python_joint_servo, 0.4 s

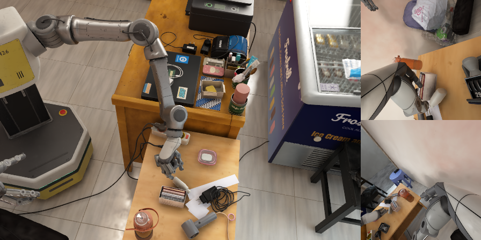R joints 70 55 -38 94 -94 70 -92, 651 -62 358, -9 81 -58, 91 -17 -38, 104, tips 9 -10 133, 25 112 135, 7 113 135, -11 113 131. L joints 86 70 -124 82 33 17 13, 774 397 90, 60 14 -79, -23 97 0, 22, tips 14 -24 134, 17 -78 136, 7 -47 80, -11 -44 71. Torso joints 447. Camera 1209 10 1212, -45 39 -80, 58 81 7
right.servo_j([1.223, 0.959, -0.662, 1.640, -1.648, 1.219, -1.604])
right.gripper.move(0.104)
right.move_thumb(0.009, -0.010, 0.133)
right.move_index(0.025, 0.112, 0.135)
right.move_middle(0.007, 0.113, 0.135)
right.move_ring(-0.011, 0.113, 0.131)
left.servo_j([1.502, 1.217, -2.162, 1.435, 0.583, 0.298, 0.235])
left.gripper.move(0.022)
left.move_thumb(0.014, -0.024, 0.134)
left.move_index(0.017, -0.078, 0.136)
left.move_middle(0.007, -0.047, 0.080)
left.move_ring(-0.011, -0.044, 0.071)
torso.move(0.447)

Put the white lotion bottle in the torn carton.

left.servo_j([1.412, 1.138, -2.128, 1.303, 0.606, 0.353, 0.207])
left.gripper.move(0.020)
left.move_thumb(0.014, -0.025, 0.134)
left.move_index(0.017, -0.075, 0.136)
left.move_middle(0.007, -0.047, 0.081)
